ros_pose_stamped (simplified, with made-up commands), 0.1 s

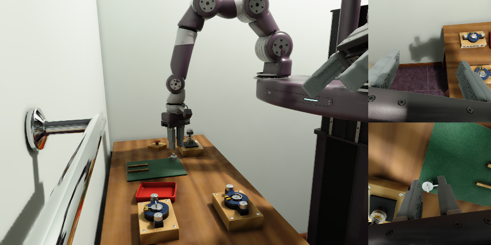R 407 -283 76, 2 0 -100, 96 27 2, 27. L 390 309 350, 76 -13 -63, -35 -91 -22, 94. Base. Camera 764 601 401, -39 -89 -25, -91 41 -2
right_pose: {position: {x: 0.4073, y: -0.2831, z: 0.0764}, orientation: {x: 0.603, y: 0.798, z: 0.007, w: 0.005}}
right_gripper: {position: 0.0274}
left_pose: {position: {x: 0.3901, y: 0.3091, z: 0.3503}, orientation: {x: -0.878, y: 0.209, z: -0.429, w: 0.026}}
left_gripper: {position: 0.0940}
base: {forward: 0.0000, left: 0.0000, turn_left: 0.000}

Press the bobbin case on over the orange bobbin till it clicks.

right_pose: {position: {x: 0.4079, y: -0.3121, z: 0.0605}, orientation: {x: 0.617, y: 0.787, z: 0.001, w: 0.001}}
left_pose: {position: {x: 0.3902, y: 0.3091, z: 0.3502}, orientation: {x: -0.878, y: 0.209, z: -0.429, w: 0.026}}
base: {forward: -0.0002, left: -0.0001, turn_left: 0.000}
